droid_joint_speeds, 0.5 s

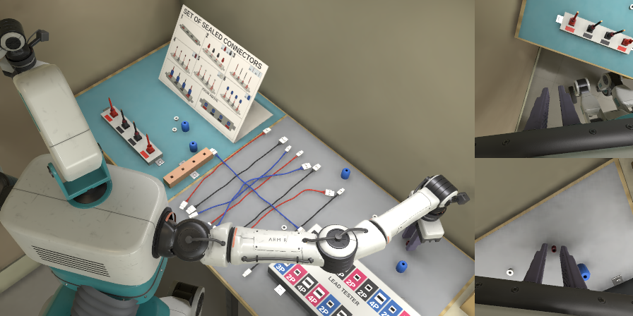R joints 116 83 -120 42 -85 89 -152, 314 -761 23, 0 0 -100, -94 -34 0, 27. L joints 113 64 -79 110 111 -115 46, 371 315 208, 0 0 -100, -10 -100 0, 20. Torso joints 246. Base. Camera -412 -464 1278, 57 15 -81, 26 -97 0

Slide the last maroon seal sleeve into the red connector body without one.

[0.01, 0.00, 0.00, 0.00, -0.01, 0.01, 0.00, 1.00, 0.00, 0.00, 0.00, 0.00, 0.00, 0.00, 0.00, 0.84, 0.000, 0.000, 0.000, 0.000]
